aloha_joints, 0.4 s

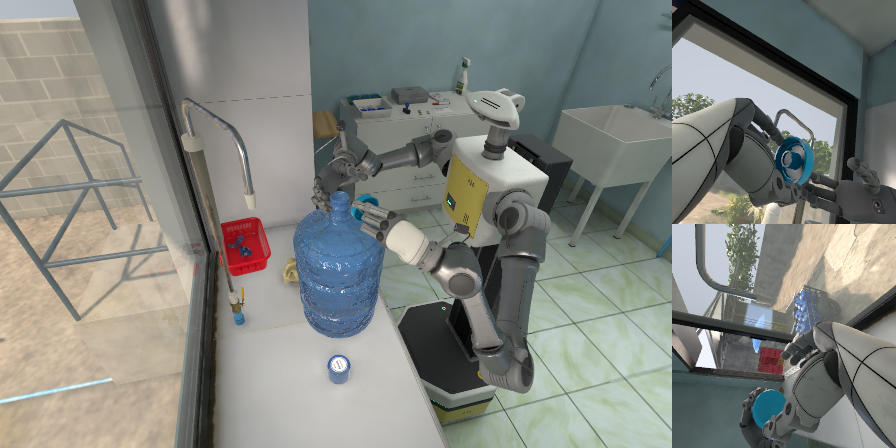R joints 74 21 -39 110 41 -48 151, 596 214 610, -15 97 22, 90 22 -37, 87, tips 10 -1 134, 25 102 135, 6 103 135, -11 104 131. L joints 27 48 19 132 62 -39 61, 572 303 601, 49 -87 -8, -61 -28 -74, 36, tips 13 -14 134, 17 -83 135, 7 -48 68, -11 -46 61. Torso joints 703. Camera 771 888 1044, -18 -77 -61, -97 23 0
[0.464, 0.839, 0.330, 2.310, 1.075, -0.673, 1.070, 0.35, 0.013, -0.014, 0.134, 0.017, -0.083, 0.135, 0.007, -0.048, 0.068, -0.011, -0.046, 0.061, 1.295, 0.359, -0.684, 1.914, 0.718, -0.831, 2.632, 0.84, 0.010, -0.001, 0.134, 0.025, 0.102, 0.135, 0.006, 0.103, 0.135, -0.011, 0.104, 0.131, 0.703]

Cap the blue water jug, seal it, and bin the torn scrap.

[0.463, 0.840, 0.331, 2.309, 1.078, -0.671, 1.068, 0.20, 0.013, -0.034, 0.131, 0.018, -0.063, 0.131, 0.007, -0.048, 0.068, -0.011, -0.045, 0.061, 1.307, 0.320, -0.693, 1.894, 0.686, -0.842, 2.643, 0.84, 0.010, -0.001, 0.134, 0.025, 0.103, 0.135, 0.006, 0.103, 0.135, -0.011, 0.104, 0.131, 0.703]
